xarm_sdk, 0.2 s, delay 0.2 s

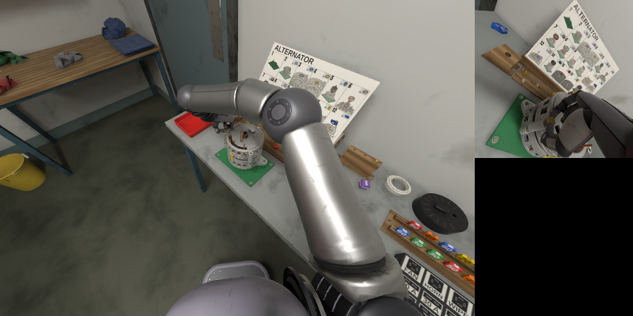R 576 -8 156, 0 0 -100, 36 -93 0, 4, tips 13 26 91, 16 47 93, 5 37 54, -9 34 49. Base. Head -6 54. Camera 124 -7 613, 58 -6 -81, -10 -100 0
arm.set_servo_cartesian([575.5, -8.1, 155.5, 179.9, 0.2, 20.8])
arm.set_gripper_position(38)
arm.move_thumb(13.1, 25.6, 90.8)
arm.move_index(15.5, 47.1, 93.0)
arm.move_middle(5.4, 36.7, 54.3)
arm.move_ring(-8.6, 34.2, 49.1)
base.move(0.0, 0.0, 0.0)
head.move(-5.6, 54.4)

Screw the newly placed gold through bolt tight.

arm.set_servo_cartesian([576.6, -8.2, 155.1, 180.2, -0.3, 74.9])
arm.set_gripper_position(137)
arm.move_thumb(13.2, 18.7, 91.0)
arm.move_index(14.5, 55.9, 92.0)
arm.move_middle(5.4, 36.6, 57.3)
arm.move_ring(-8.6, 34.2, 50.4)
base.move(0.1, 0.0, 0.0)
